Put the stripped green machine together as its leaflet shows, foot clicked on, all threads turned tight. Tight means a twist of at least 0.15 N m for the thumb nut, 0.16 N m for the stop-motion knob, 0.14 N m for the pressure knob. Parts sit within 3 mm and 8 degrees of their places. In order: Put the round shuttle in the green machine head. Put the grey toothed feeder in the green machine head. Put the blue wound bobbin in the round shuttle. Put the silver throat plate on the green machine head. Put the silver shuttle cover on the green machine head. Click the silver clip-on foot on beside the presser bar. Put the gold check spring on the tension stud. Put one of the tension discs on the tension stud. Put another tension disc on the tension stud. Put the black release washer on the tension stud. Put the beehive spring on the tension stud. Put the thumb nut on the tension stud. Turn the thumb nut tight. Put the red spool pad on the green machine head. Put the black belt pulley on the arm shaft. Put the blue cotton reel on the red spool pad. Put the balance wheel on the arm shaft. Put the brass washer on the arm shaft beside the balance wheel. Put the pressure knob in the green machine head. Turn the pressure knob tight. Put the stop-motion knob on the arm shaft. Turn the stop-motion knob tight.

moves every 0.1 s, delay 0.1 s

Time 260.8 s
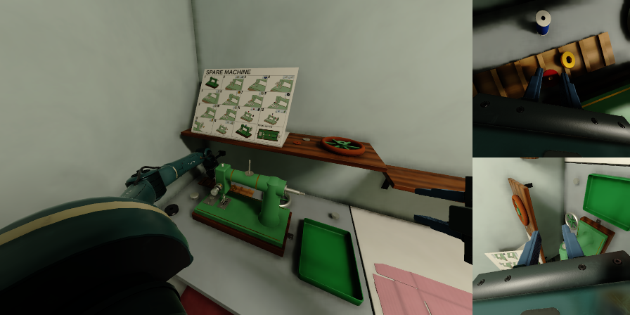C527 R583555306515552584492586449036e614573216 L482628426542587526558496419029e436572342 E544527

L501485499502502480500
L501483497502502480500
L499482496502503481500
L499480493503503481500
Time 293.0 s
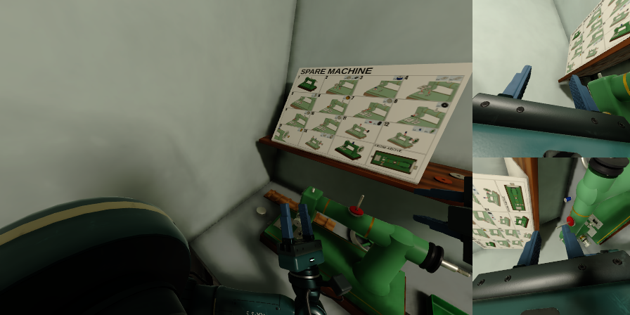C527 R583555307514552584492586449036e615573217 L535574328496433574580542543066e463621297 E544528

E398521
E388523
E397521
E427515
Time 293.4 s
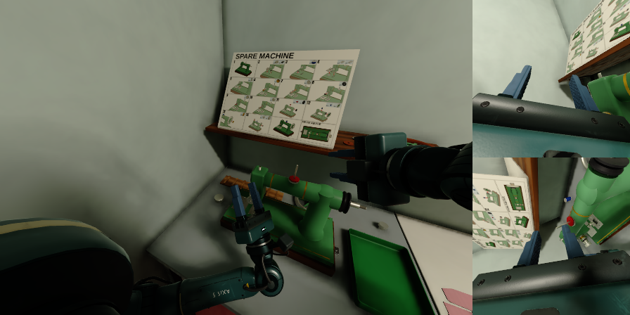C531 R556554329488552585508586449036e613571252 L504573334474433569563542565066e445619283 E526531

hold
hold
hold
hold
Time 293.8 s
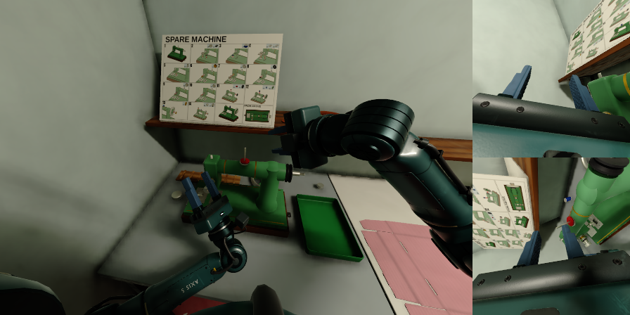C535 R523552341463552577523586454036e601570286 L471571331454433558540542581066e431618264 E508535

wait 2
L499500501
L493498507498502496500
L486497514495505492500
L479496520493507489500
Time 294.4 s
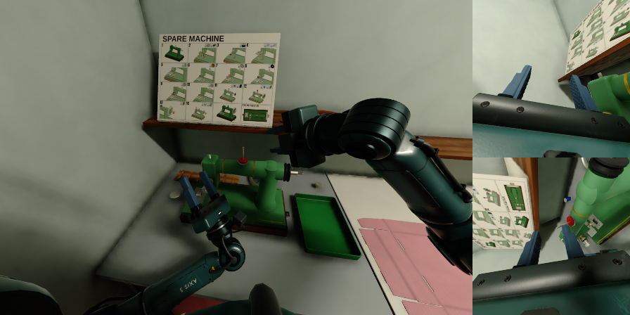C535 R522552341462552577524586454036e601570286 L470571332453434559541542581066e431618264 E508535

L475496524492508488500
L474496527491509487500
L475498527492509486500
L475500528492510486500
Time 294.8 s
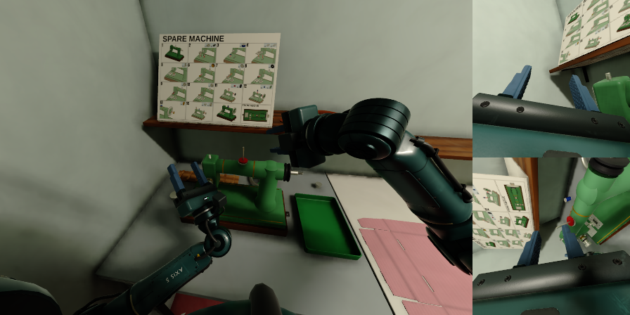C535 R522552341462552577524586454036e601570286 L460569341450450571557542570066e426617264 E508535

L476502528493510486500e484494505
L477505530494511486500
L479508530495511486500
L481510532496511486500
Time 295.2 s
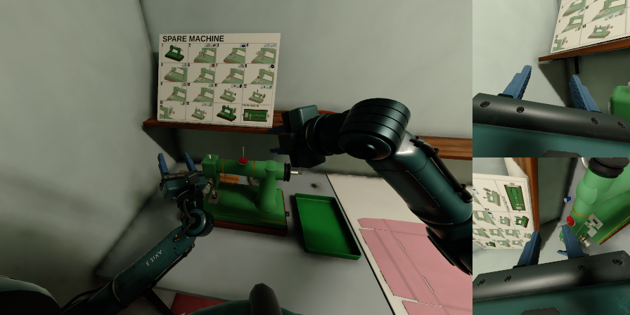C535 R522552341462552577524586454036e601570286 L450570353453468582575535556066e420615265 E508535

L484513533497512486500
L488517536498513486500
L492521538499513486500
L497523540500513487500
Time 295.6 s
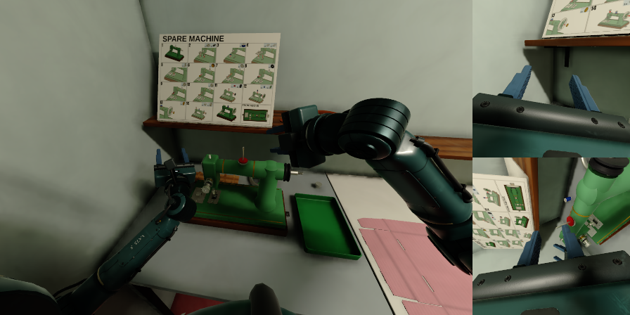C535 R522552341462552577524586454036e601570286 L443574366461480590588522543066e414612267 E508535

L501526541502514488500
L504527541503515490500
L506530542503516491470
L508530542503517492500
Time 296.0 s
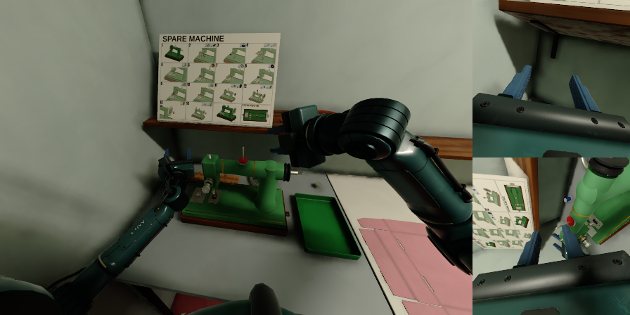C535 R522552341463552577524586454036e601570286 L442585385478484596597502522066e412609271 E508535

L510531541503517493500
L512529537501516495500
L515528535499516497500
L518527533498516499500
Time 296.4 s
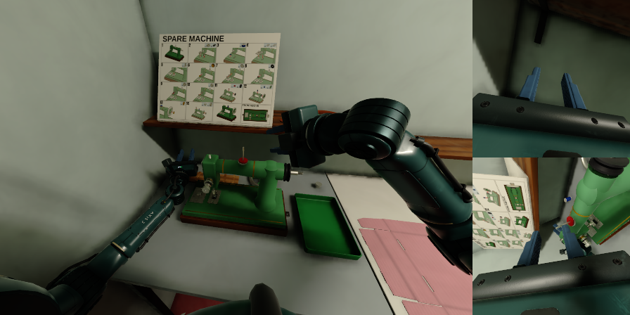C535 R522552341463552577524586454036e601570286 L445597402499481598600491499036e416607279 E508535

L520528533496517501500
L521526530494518504500
L520523525492517506500
L519519517490514508500
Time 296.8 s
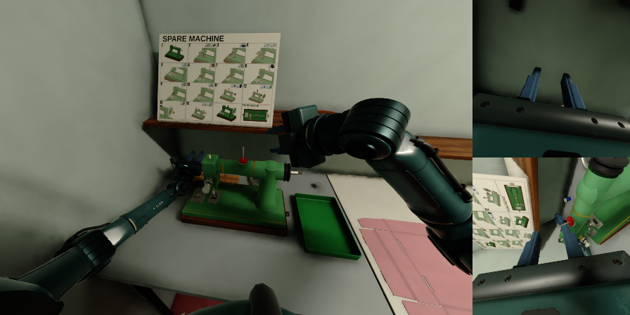C535 R522552341463552577524586454036e601570286 L452608416523485596597491475036e416595295 E508535

L519516510488511509500
L520514505486509510500
L519511501485506511500
L517509497485503511500
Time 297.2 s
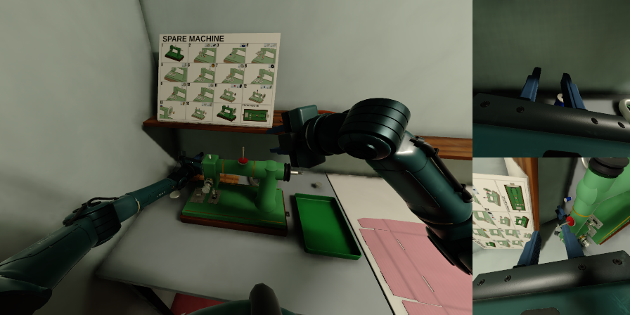C535 R522552341463552577524586454036e600570286 L460615421540505591592497460036e418584304 E508535

L515507494484502510500
L512507492483501509500
L508507492483500508500
L505509492484498507500
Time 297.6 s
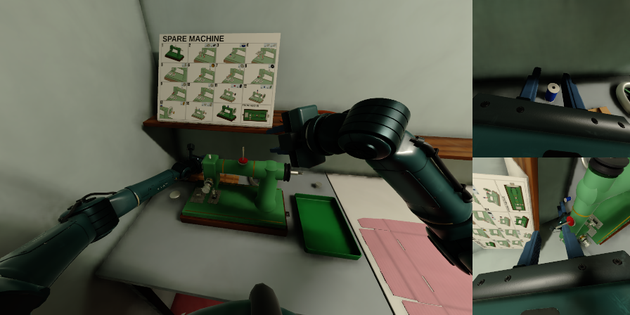C535 R522552341462552577524586454036e601570286 L466618420541528587590501457036e417583305 E508535

L503507494485497507500
L503508495487497506500
L502508498491498504500
L501508499495498502500
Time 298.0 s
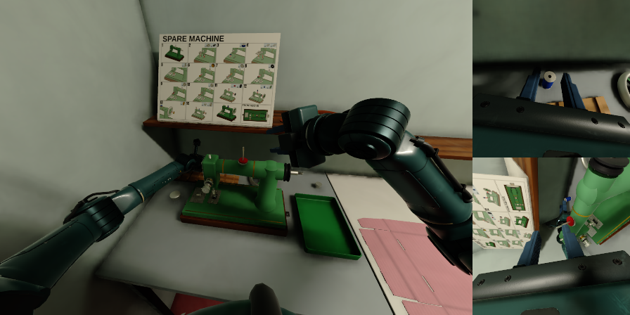C535 R522552341462552577524586454036e600570286 L468621417533553578592501460036e420582306 E508535

L500503500498499501500
hold
hold
L501508504
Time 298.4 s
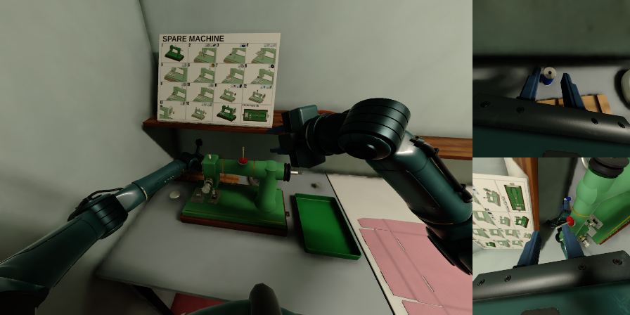C535 R522552341462552577524586454036e600570286 L468623417531557576592501462036e421582307 E508535

L502516508
L503519509
L503517508
L503513507
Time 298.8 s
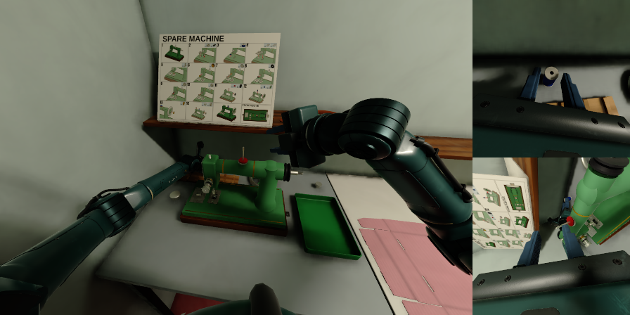C535 R522552341463552577524586454036e600570286 L469627419531557576592501462036e426582308 E508535

L503510506
hold
L500502501499500499500
hold
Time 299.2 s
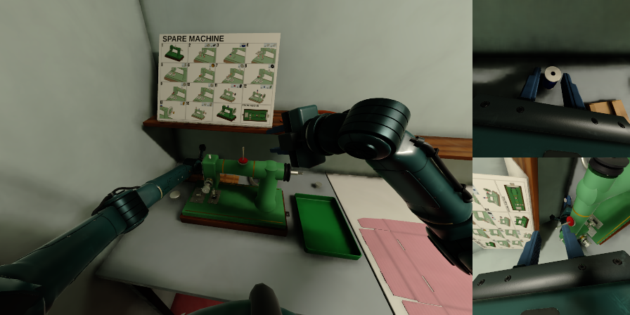C535 R522552341463552577524586454036e600570286 L470633421531557576592501462036e433582310 E508535

L500500500500500500500
hold
L500500499500500500480
hold
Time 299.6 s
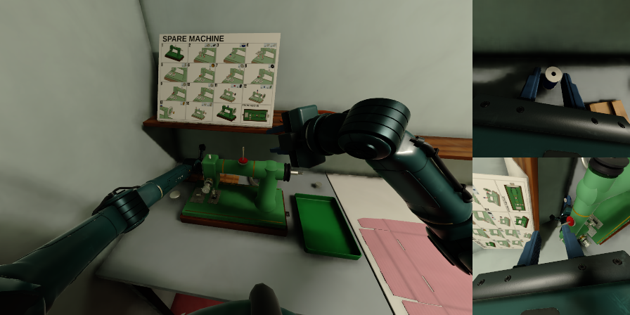C535 R522552341462552577524586454036e600570286 L470633422531557576592500462036e433582310 E508535

hold
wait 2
L500501500500500500493
hold
hold
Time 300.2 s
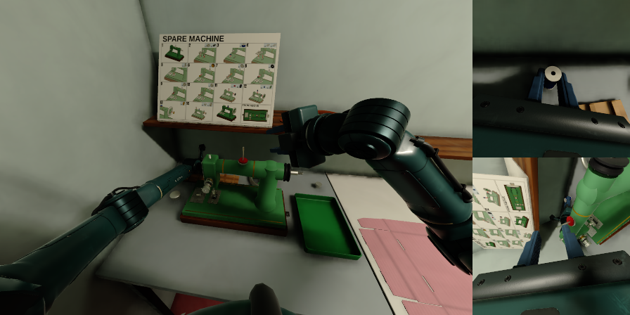C535 R522552341462552577524586454036e600570286 L470633421532557576592500462023e433582310 E508535

R504505494497497499500 L498489497501500499500
R509510487494494498500 L496478494503500498500
R513513480492490498500 L495473494507500494500
R515516476491488497500 L495475495512501490500
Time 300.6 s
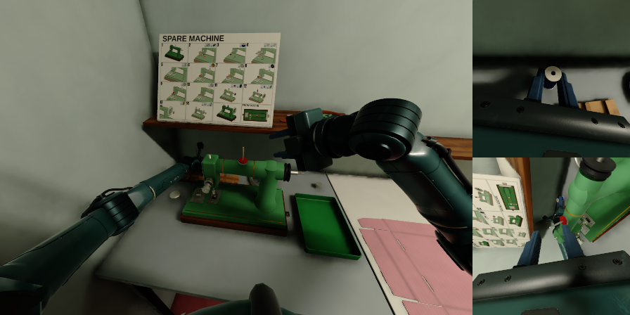C535 R524554339460555573527583452036e603570284 L469628420532555577592499462022e427582308 E508535

R517517474491486497500 L495478495515500488500
R517516474491485498500 L494477493515499487500
R518515474491485499500 L494474490514498486500
R519515473492485499500 L492469487514497486500
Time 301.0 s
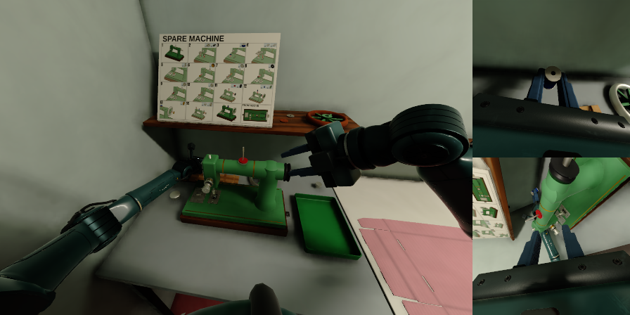C535 R531562327448566554541575448036e613572274 L467617417540531586592491461023e418587302 E508535

R520516472492485498500 L492462481512496487500
R522516472492484497500 L490456475509495488500
R522514474493486497500 L489454472505496490500
R520513477494488497500 L491454470501497492500
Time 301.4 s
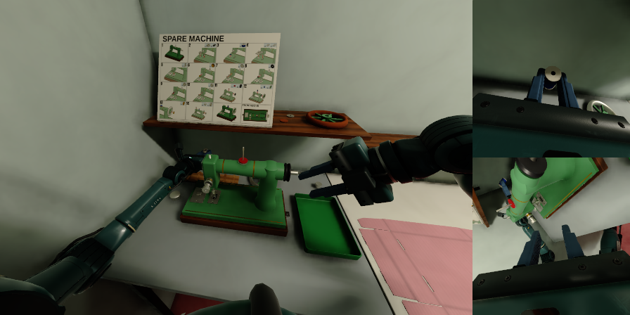C535 R540568315440573533554568451036e621572261 L463601408539510592591480464022e416600289 E508535

R516511480495490497500 L497455469497499495500e496510483
R512508485495493497500 L502457469495501497500
R507504491497496498500 L510460467493504499500
L519464464492506501500
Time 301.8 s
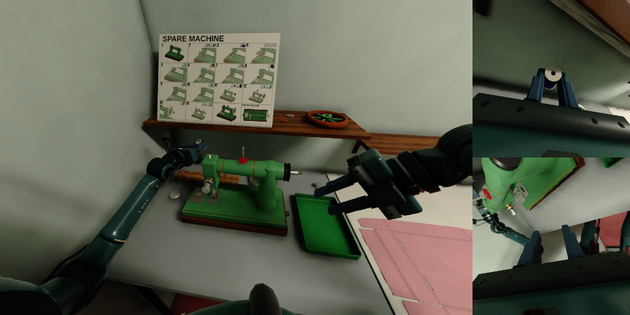C535 R547572307439577520563562453036e626571253 L462582395539511592590472466022e414605281 E508535

L527471463492507504500
L532475462492507506500
L536477463493508508500
L537476466494509510500
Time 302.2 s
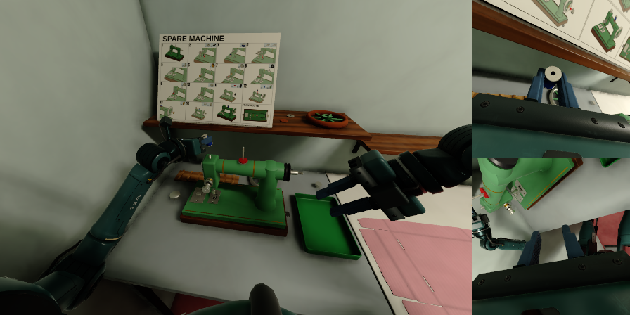C535 R547572307439577520563562454036e626571252 L474570379546524586588474461022e413603283 E508535

L539475469494510512500
L539475472494510513500
L540475473494510515500
L539476474494511516500
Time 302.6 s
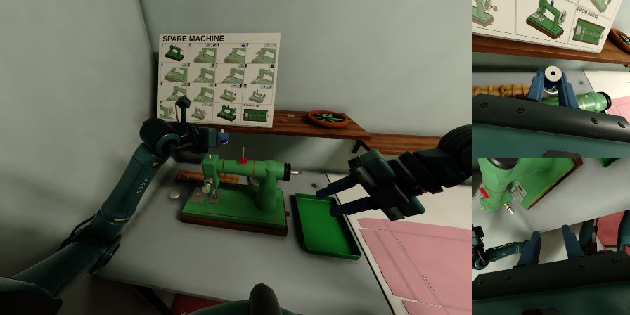C535 R547572307439577520563562454036e626571253 L490559366551540576586485451022e418595296 E508535

L535482478495510515500
L529490482496508513500
L519502488497506509500
L509510494498504505500
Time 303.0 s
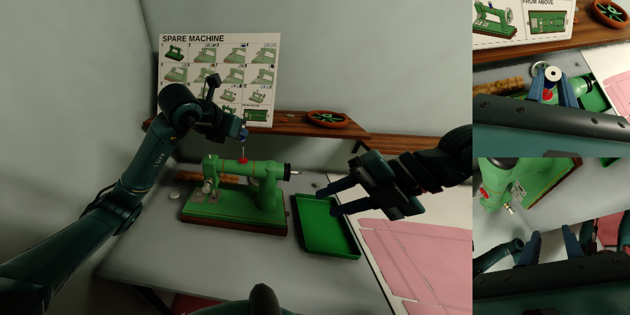C535 R547572307439577520563562454036e626571253 L503553358551554567581497441022e429581309 E508535

L502510499
L500504500
hold
hold
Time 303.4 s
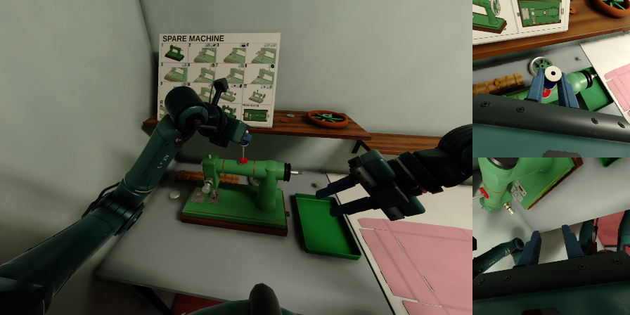C535 R547572307439577520563562454036e626571253 L505556357550557565579500439022e430581310 E508535

hold
L500502501499500500500
L500504502498500501500
L500505502
L501504501
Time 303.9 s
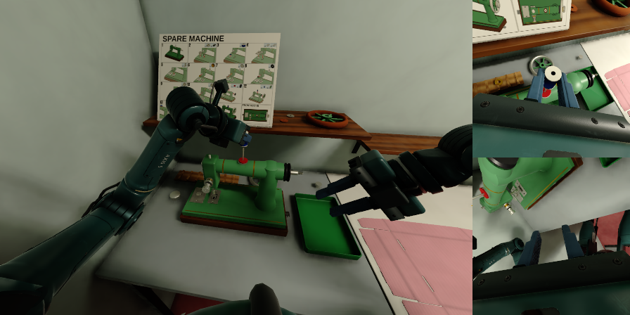C535 R547572307439577520563562454036e626571253 L505557357550559564579499439022e430581310 E508535

L500505500
L500506500
L500506500
L500506500
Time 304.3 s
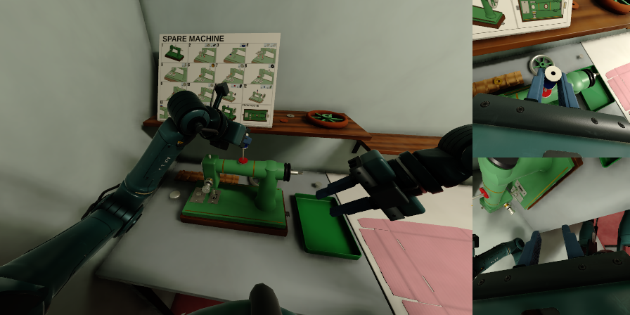C535 R547572307439577520563562454036e626571253 L505559357550559564579499439023e430582309 E508535

L500507501
L500506500
L500506500
L501506500
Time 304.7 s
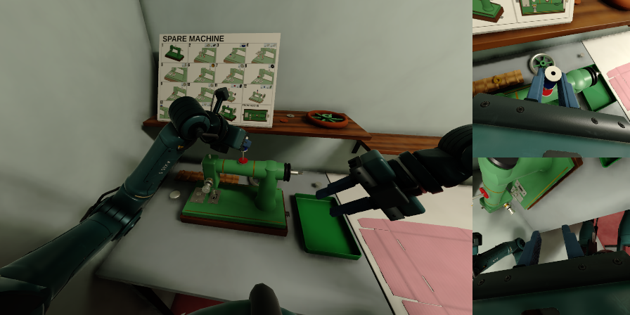C535 R547572307439577520563562454036e626571253 L505561357550559564579500439022e429584308 E508535

L500505500
L500505500
L500505500
L500506500
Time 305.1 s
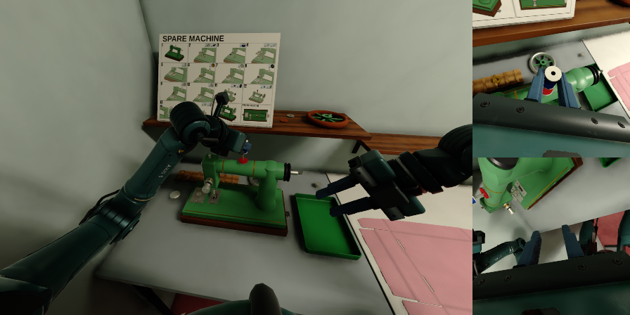C535 R547572307439577520563562454036e626571253 L505564357550559564579500439022e428585307 E508535

L500506500
L500505500
L500505500
L500505500
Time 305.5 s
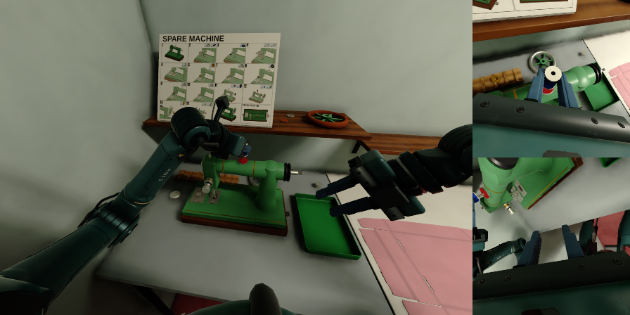C535 R547572307439577520563562454036e626571253 L505566357550559564579499439022e427587306 E508535

L500506500
L500506500
L500505500
L500505500
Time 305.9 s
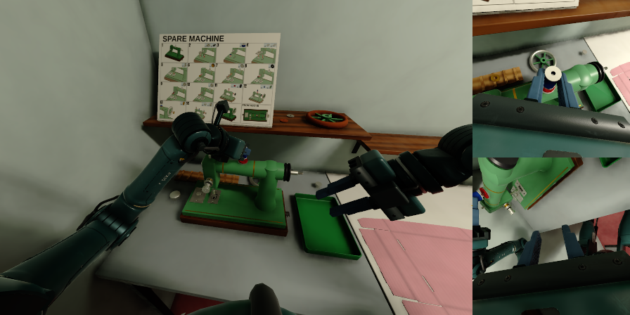C535 R547572307439577520563562454036e626571253 L505568357550559564579500439022e427588305 E508535

L500505500
L500505500
L500503500
hold
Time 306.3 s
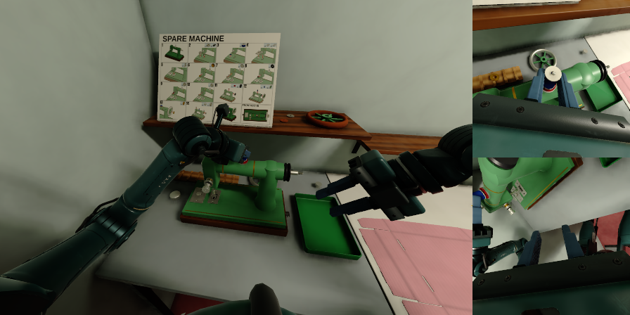C535 R547572307439577520563562454036e626571253 L505570357550559564579500439022e426589304 E508535

hold
L500500500500500500510
L500500500500500500508
hold
hold
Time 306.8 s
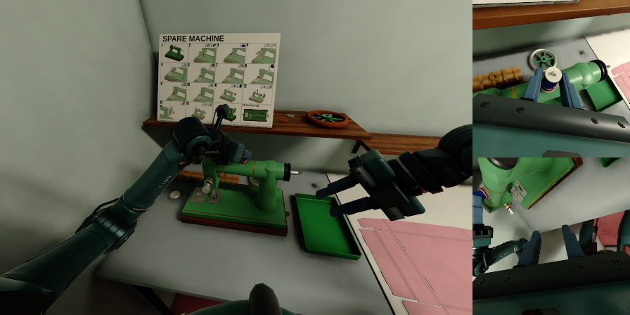C535 R547572307439577520563562454036e626571253 L505570357550559564579500439030e426589304 E508535

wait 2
L496490494
L491479488
L487470482501505500500
L486466479502511501500e491486506
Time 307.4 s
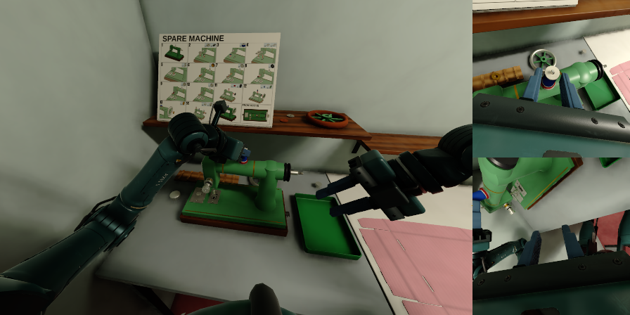C535 R547572307439577520563562454036e626571252 L504568355550559564579500439030e425587305 E508535

L486466477504513503500e491484507
L488469478506512503500e492485506
L491474482505510503500
L494480487503508503500
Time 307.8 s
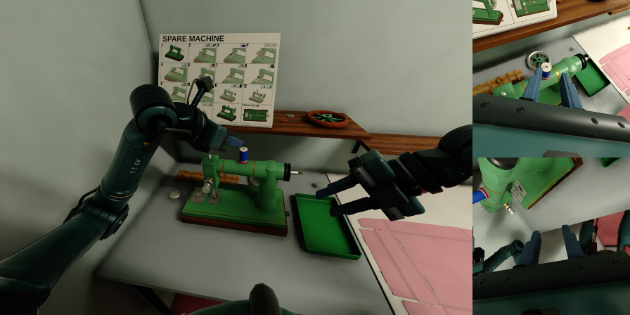C535 R547572307439577520563562454036e626571252 L499554346557557559569504428030e421581307 E508535

L496489493
hold
L500500500500500500500
hold
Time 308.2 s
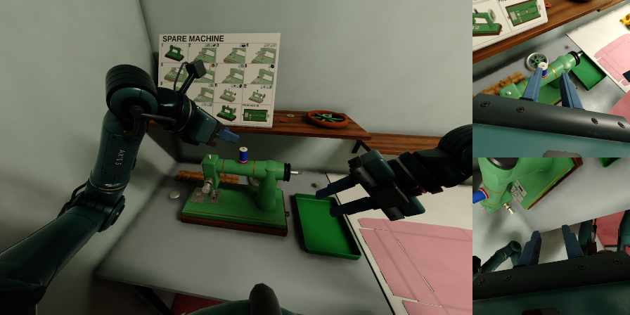C535 R547572307439577520563562454036e626571253 L496547341561557555562509422030e420578309 E508535

B501500500
B509500500
B525500500
B541500499
B550500499
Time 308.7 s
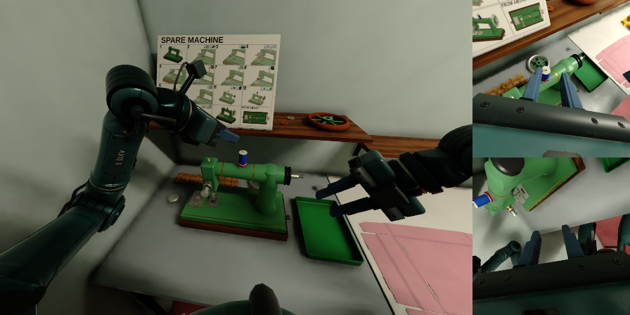C535 R547572307439577520563562454036e626571251 L496547342561557556562510422030e420578308 E508535

B551500499
B543500500
B529500500
R500500499 B511500500
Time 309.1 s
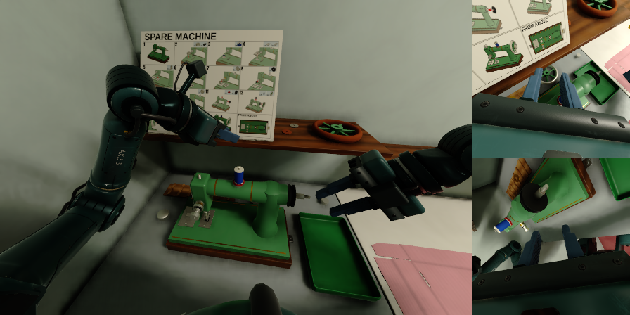C535 R547572307439577519563562454036e626571250 L496547341561557555562509422030e420578307 E508535

hold
hold
hold
hold
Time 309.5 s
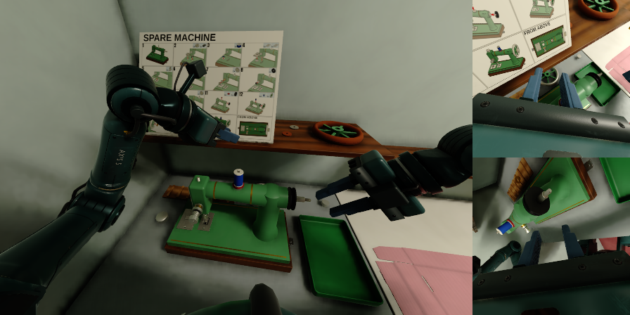C535 R547572307439577520563562454036e626571253 L496547342561557555562509422030e421578309 E508535

hold
hold
hold
R500501501
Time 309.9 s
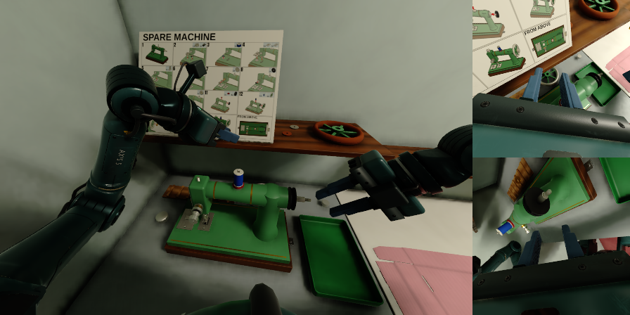C535 R547572307439577520563562454036e626571252 L496547341561557555562509422030e420578309 E508535

R502504507504502497500
R504507515507504494500
R506510521510506492500
R508513525512507490500
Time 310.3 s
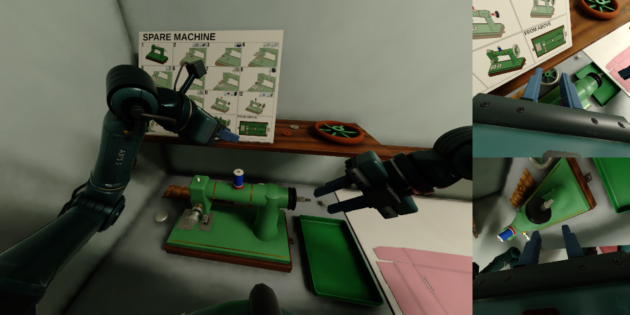C535 R548574311444579527565561455036e626571253 L496547341561557555562509422030e420578309 E508535

R509515525514508489500
R510515525514508489500
R511516524514507489500
R511517522515506489500
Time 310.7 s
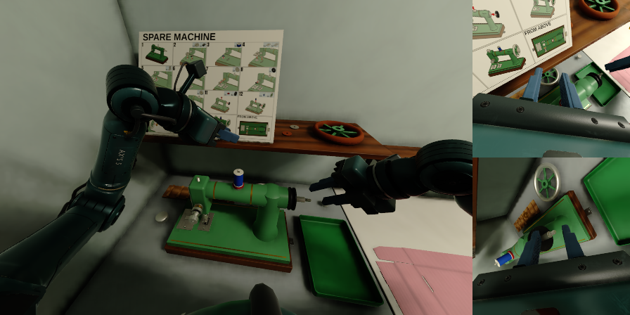C535 R552581322461579548570559460036e625572253 L496547341561557555562509422030e420578309 E508535

R512519520515505489500
R512520518516505490500
R513520515516504490500
R513521512516503490500
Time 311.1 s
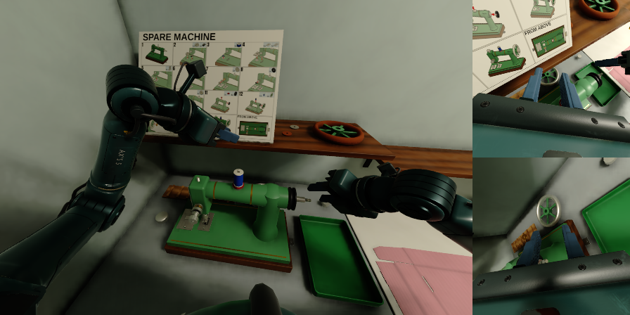C535 R556588329475572565575557466036e625576250 L496547341561557555562509422030e420578309 E508535

R512521509516502490500
R512521506517500491500
R511521503517499491500
R510521500517497491500
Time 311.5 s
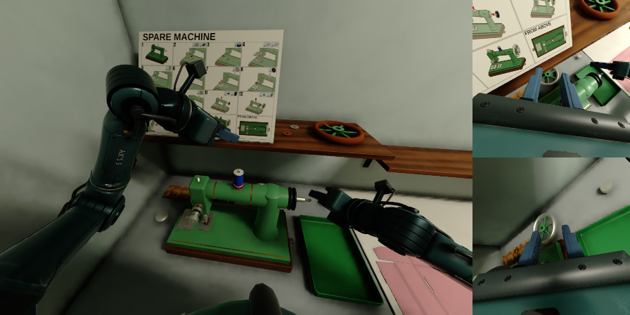C535 R562598334486555582583552479036e625579241 L496547341561557555562509422030e420578309 E508535

R508520499516495491500
R507519498516494491500
R506518499515492492500
R504517500514489492500
